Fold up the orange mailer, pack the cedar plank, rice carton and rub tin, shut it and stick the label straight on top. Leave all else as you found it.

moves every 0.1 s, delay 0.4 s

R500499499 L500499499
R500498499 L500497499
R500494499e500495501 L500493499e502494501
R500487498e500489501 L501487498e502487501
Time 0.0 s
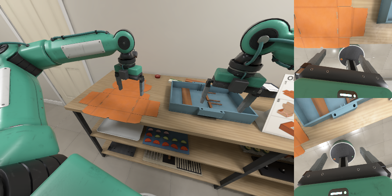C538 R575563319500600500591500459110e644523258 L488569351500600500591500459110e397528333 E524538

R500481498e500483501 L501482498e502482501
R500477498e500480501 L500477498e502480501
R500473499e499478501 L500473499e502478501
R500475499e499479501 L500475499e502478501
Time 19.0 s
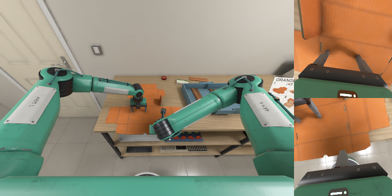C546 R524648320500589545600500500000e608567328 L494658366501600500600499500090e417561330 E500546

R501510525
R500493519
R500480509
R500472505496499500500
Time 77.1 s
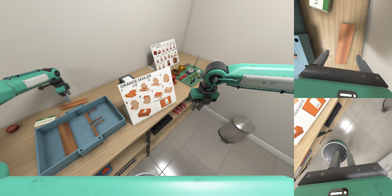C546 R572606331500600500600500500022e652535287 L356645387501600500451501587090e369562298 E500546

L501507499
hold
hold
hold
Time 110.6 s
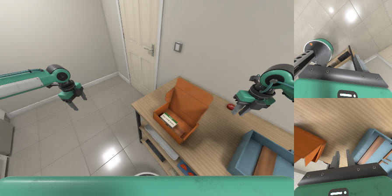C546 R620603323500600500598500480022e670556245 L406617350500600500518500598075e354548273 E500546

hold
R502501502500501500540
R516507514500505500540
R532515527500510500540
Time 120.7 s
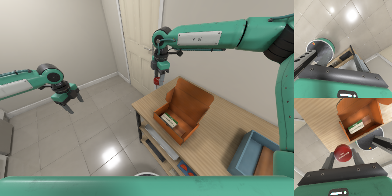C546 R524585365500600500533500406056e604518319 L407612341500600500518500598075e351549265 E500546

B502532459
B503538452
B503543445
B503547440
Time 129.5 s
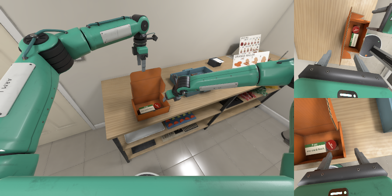C546 R546628371485591540594500535075e629537312 L500578390501600499535498406075e430532328 E500546

L499499498
hold
R499506498500500500460 L499512499499500500460
R498517498500500500460 L497535500498500499460
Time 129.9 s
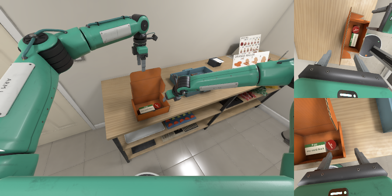C546 R546628371485591540594500534075e629537312 L500578390501600499535498406075e429532328 E500546

R498523499500500500460 L497546500498500499460
R498520500500500500460 L497538499499500500460e498519503
R498515499500500500473 L499522498500500500475
R499512498 L500509496
R499508499
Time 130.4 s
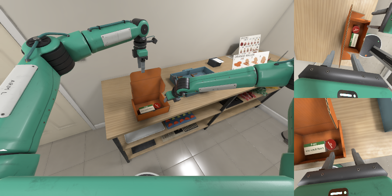C546 R546633371485591540594500534035e628541314 L500587390501600497535496406033e428539330 E500546

L499507500500500500500
R500508500 L498508501506500502500
L499508499516500506500
L499508498525500509500
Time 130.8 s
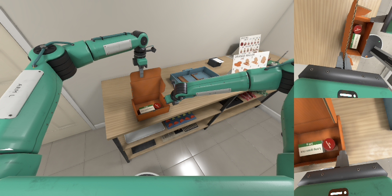C546 R545638372485590540594500534000e627543316 L500594390501600497534497406002e427541331 E500546

L499509498530500511500e493481494
L499510499533500513500
L498511500535500514500
L498511501534500514500
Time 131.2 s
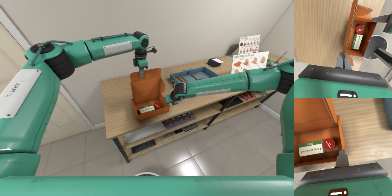C546 R545638372485590540594500534000e627544316 L500594390496599513534513407002e424537330 E500546

L497511501534499514500
L497511501533499514500e532500505
L497510501531499514500e537505506
R500508499 L497508501530499512500e538512507
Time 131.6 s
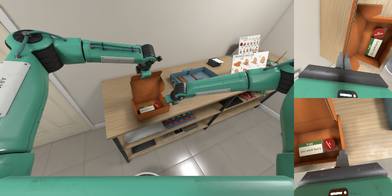C546 R545638372485590540594500535000e627543316 L500595390481583553529556423002e424530328 E500546

L497507502529499512500e539516506
L498504501522499509500
L498501500510499504500
hold
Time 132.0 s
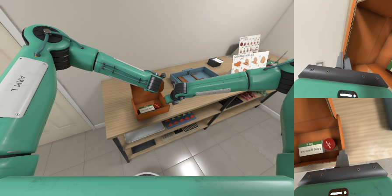C546 R545638372485590540594500535000e627543316 L500599390469535588512594467002e440530330 E500546

hold
L498496498489499497540
L500494494477498492540
L502491489471498489540
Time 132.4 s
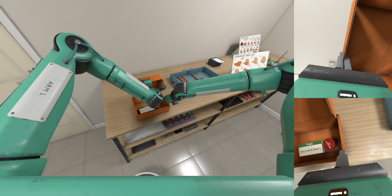C546 R545638372485590540594500534000e627543315 L500601390467510594504600491002e447534331 E500546

L505487485470500489539e470484493
L508478479473500490500e475480491
L510470476476500491500
L510467487476500491500
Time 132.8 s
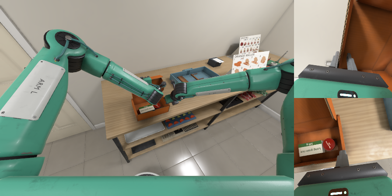C546 R545638372485590540594500535000e627543315 L500599388467532589511595470042e438529330 E500546

L508467505474500490500
L505471523473500489500
L503481533474500490500
L504502530477500492500
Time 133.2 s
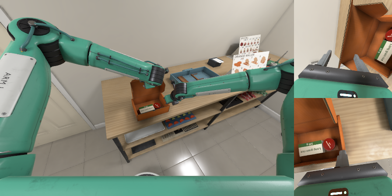C546 R545638372485590540594500535000e627543315 L503591380473564572522577440075e431523327 E500546

L508522518482500493500
L508529502488500495500
L506528490492500497500e503516505
L504529486493499497500
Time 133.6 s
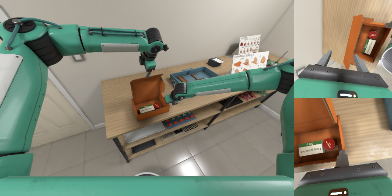C546 R545638372485590540594500535000e628543315 L506579389486591538531540414075e431527328 E500546

L504531488492499497500
L502532494492500497500
L501531498492500497500
L499527502494500497500
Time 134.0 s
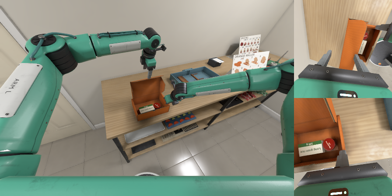C546 R545638372485590540594500534000e627543315 L509591389492598520533522408075e432536331 E500546

L498522503496500498500
L499513502
L499505501499500500500e503500500
Le503498500
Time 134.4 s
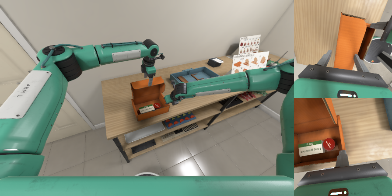C546 R545638372485590540594500534000e627543316 L510602387497600509534510407075e432543332 E500546

hold
hold
L500504498502500501460
L500508497503500501460
